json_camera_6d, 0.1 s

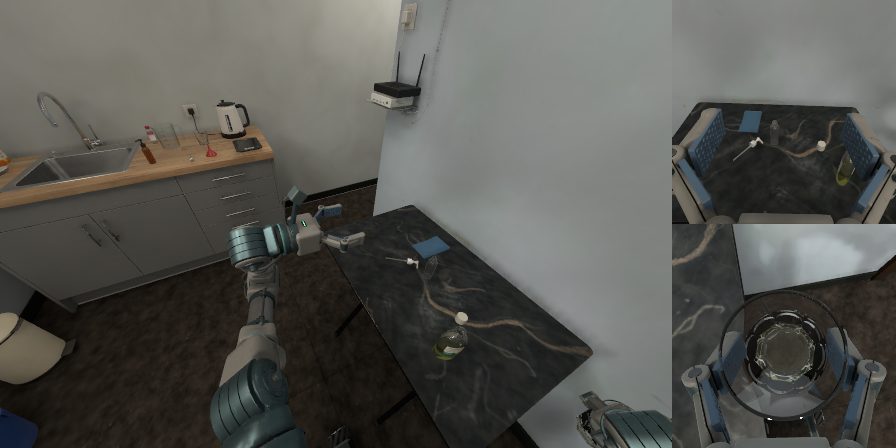R 539 395 432, 58 49 65, 29 62 -73, 74. L 35 -4 497, 91 -22 36, 42 59 -69, 96. Base. Head 61 40. Camera 1514, 0 -76 -65
{"right": {"position": [0.539, 0.395, 0.432], "rotation": [0.760, -0.610, -0.224, 0.285, 0.623, -0.728], "gripper": 0.074}, "left": {"position": [0.035, -0.004, 0.497], "rotation": [0.062, -0.779, -0.624, 0.416, 0.589, -0.693], "gripper": 0.096}, "base": [0.000, 0.000, 0.000], "head": [1.073, 0.706]}

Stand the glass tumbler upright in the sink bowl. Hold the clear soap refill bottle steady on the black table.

{"right": {"position": [0.539, 0.394, 0.432], "rotation": [0.760, -0.610, -0.224, 0.285, 0.623, -0.728], "gripper": 0.064}, "left": {"position": [0.035, -0.004, 0.497], "rotation": [0.062, -0.778, -0.625, 0.416, 0.589, -0.692], "gripper": 0.096}, "base": [0.000, 0.000, 0.000], "head": [1.336, 0.663]}
